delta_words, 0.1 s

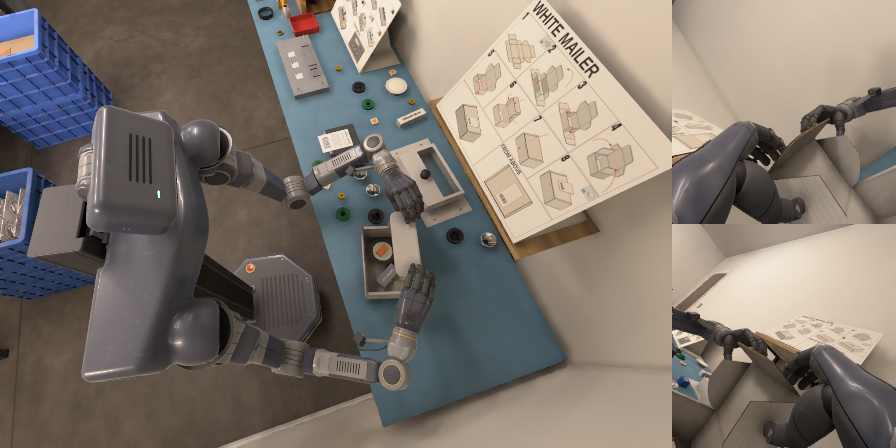R 180 820 181, 29 53 80, 13 -85 52, 56, tips 15 11 124, 21 83 125, 4 82 125, -13 83 121, -28 85 109. L 175 820 356, 33 53 -78, -15 85 51, 57, tips 15 -11 125, 21 -83 126, 4 -82 126, -12 -83 122, -27 -85 109. Base. Camera 1824, -2 93 38, 100 2 0

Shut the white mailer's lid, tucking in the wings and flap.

R left 20 down 11 ccw 3 tipright 9 close 1t500500500i500498500m500500500r500499500l500499500 L left 20 down 12 near 1 tipaway 1 cw 3 tipright 9 close 1t500499500i500502500m500500500r500500500l500500500 B500500500
